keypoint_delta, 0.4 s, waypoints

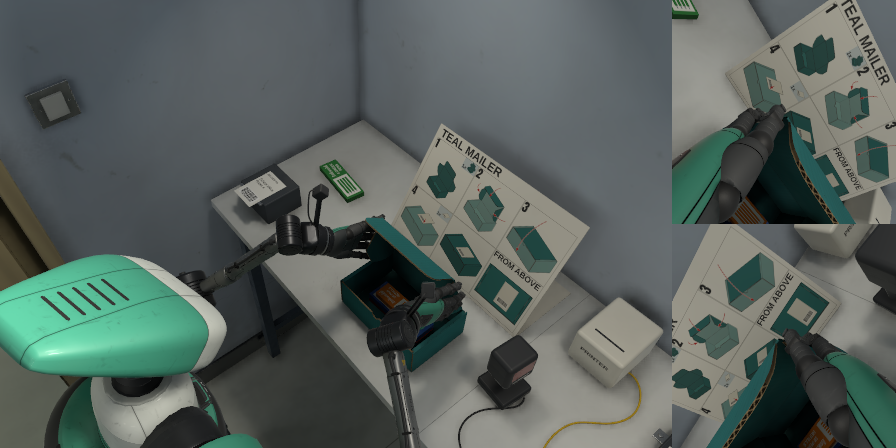R 117 984 720, -15 23 96, 84 55 0, 30, tips 56 104 74, 27 144 96, 4 155 100, -18 145 97, -40 121 87. L 68 981 787, 91 23 -36, -19 -54 -82, 30, tips 57 -104 73, 27 -142 96, 5 -155 100, -17 -145 97, -40 -122 86. Base. Camera 2030, -3 75 66, 100 5 0

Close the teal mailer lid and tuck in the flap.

R476528475476543479477520490t500499503i499500500m499494507r501498503l499502497 L470529484476542482485520481t498500502i500500502m498503501r499502503l500499499 B500500500
